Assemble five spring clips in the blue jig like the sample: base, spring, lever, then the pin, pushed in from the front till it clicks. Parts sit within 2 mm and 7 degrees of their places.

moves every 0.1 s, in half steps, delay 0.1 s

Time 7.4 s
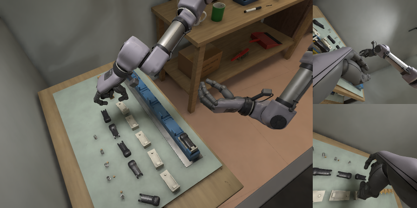C552 R454640368501600500401501487023t515520609i523572609m505544575r489540566l473537560e534569427 L539627377447473580584488552010t515466624i522441625m505441625r488440622l469439610e616568371

L545520560553560454500
L540530547547556443500
L539544529539548434500
L538556509530540426500
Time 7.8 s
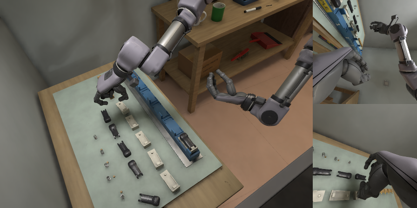C552 R454640368501600500401501487023t515520609i523572609m505544575r489540566l473537560e534569427 L549631390468455583584446503010t515466624i522441625m505441625r488440622l469439610e614568372

L534558494520530430500
L525550488509518445500
L514534488502508466500
hold
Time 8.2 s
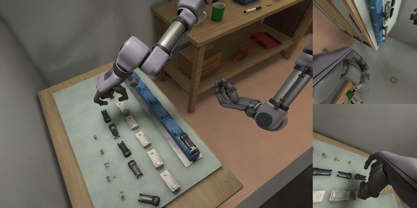C552 R454640368501600500401501487023t515520609i523572609m505544575r489540566l473537560e534569427 L556642389464458583550416479010t515466624i522441625m505441625r488440622l469439610e612568368

hold
L497500500499500499500
hold
L500500500500500500500
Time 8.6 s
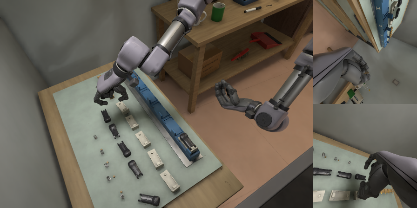C552 R454640368501600500401501487023t515520609i523572609m505544575r489540566l473537560e534569427 L556643389462460584547414480010t515466624i522441625m505441625r488440622l469439610e612568368

hold
hold
B501504505
B502516517
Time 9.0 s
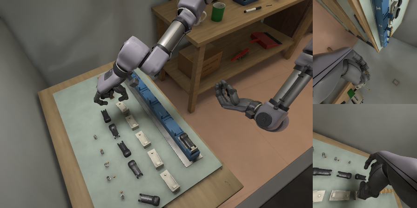C552 R454640368501600500401501487023t515520609i523572609m505544575r489540566l473537560e534569427 L556643389463460584547414480010t515466624i522441625m505441625r488440622l469439610e612568368

B503532532
B504546546
B504554555
B504558560
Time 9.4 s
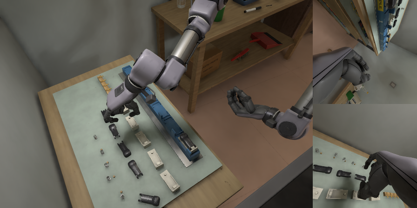C552 R469640346501600500403501477023t515520609i523572609m505544575r489540566l473537560e540569415 L568643376454460579549414485010t515466624i522441625m505441625r488440622l469439610e623568363

B504555557
B504548549
B503536537
B502522524
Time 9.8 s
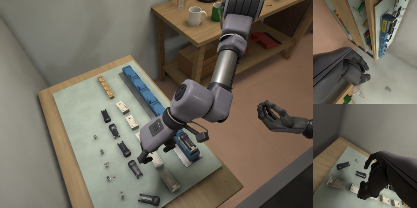C552 R499640312501600500408501461023t515520609i523572609m505544575r489540566l473537560e559569390 L592643359441460570551414493010t515466624i522441625m505441625r488440622l469439610e651568354

hold
R493498504499500501500
hold
hold
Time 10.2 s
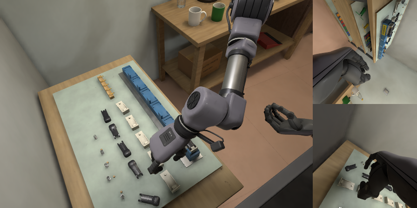C552 R501640310500600500409500459023t515520609i523572609m505544575r489540566l473537560e561569389 L593643358440460569551414494010t515466624i522441625m505441625r488440622l469439610e653568354

hold
hold
hold
R500506500e500506500 L500506500e500506500
R500520500e500520500 L500520500e500520500
